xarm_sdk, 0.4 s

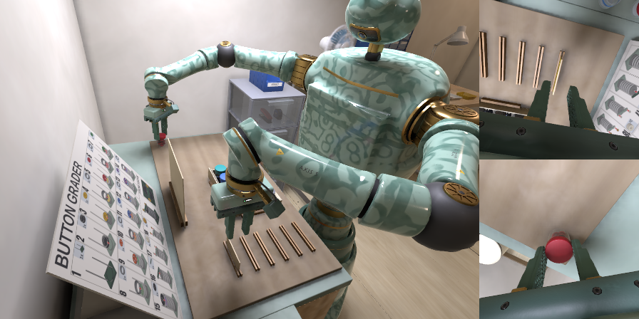R 564 -436 60, 1 0 -100, 76 65 1, 37. L 531 157 130, 0 0 -100, 100 -7 0, 26. Base. Camera 729 470 552, -42 -72 -55, -89 45 9
right.set_servo_cartesian([563.7, -435.8, 60.5, 179.7, 0.4, 130.9])
right.set_gripper_position(286)
left.set_servo_cartesian([531.4, 157.1, 129.5, 179.9, -0.1, 85.8])
left.set_gripper_position(199)
base.move(0.0, 0.0, 0.0)

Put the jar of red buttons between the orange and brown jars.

right.set_servo_cartesian([558.4, -425.3, 104.1, 179.7, 0.4, 130.9])
right.set_gripper_position(268)
